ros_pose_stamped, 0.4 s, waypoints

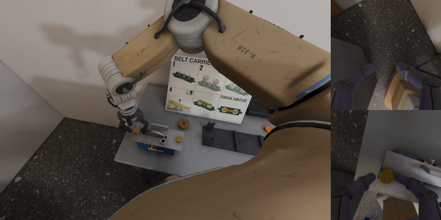R 380 -50 940, 0 0 -100, -42 -91 0, 35, tips 0 -27 146, 0 25 146. L 350 432 1021, 32 14 -94, 41 -91 0, 36, tips 0 27 146, 0 -26 146. Base. Head -29 53. Camera 83 -33 1440, 53 -29 -80, -48 -88 0
right_pose: {position: {x: 0.3800, y: -0.0500, z: 0.9399}, orientation: {x: -0.977, y: 0.212, z: 0.002, w: 0.002}}
right_gripper: {position: 0.0354}
right_thumb: {thumb_x: 0.0000, thumb_y: -0.0265, thumb_z: 0.1458}
right_index: {index_x: 0.0000, index_y: 0.0254, index_z: 0.1460}
left_pose: {position: {x: 0.3501, y: 0.4319, z: 1.0206}, orientation: {x: -0.962, y: -0.208, z: -0.172, w: 0.036}}
left_gripper: {position: 0.0365}
left_thumb: {thumb_x: 0.0000, thumb_y: 0.0268, thumb_z: 0.1460}
left_index: {index_x: 0.0000, index_y: -0.0263, index_z: 0.1464}
base: {forward: 0.0000, left: 0.0000, turn_left: 0.000}
head: {pan: -0.499, tilt: 0.920}

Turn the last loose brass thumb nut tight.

right_pose: {position: {x: 0.3807, y: -0.0504, z: 0.9392}, orientation: {x: -0.962, y: -0.274, z: 0.001, w: 0.002}}
right_gripper: {position: 0.0360}
right_thumb: {thumb_x: 0.0000, thumb_y: -0.0274, thumb_z: 0.1454}
right_index: {index_x: 0.0000, index_y: 0.0257, index_z: 0.1461}
left_pose: {position: {x: 0.3501, y: 0.4321, z: 1.0205}, orientation: {x: -0.962, y: -0.208, z: -0.172, w: 0.036}}
left_index: {index_x: 0.0000, index_y: -0.0264, index_z: 0.1463}
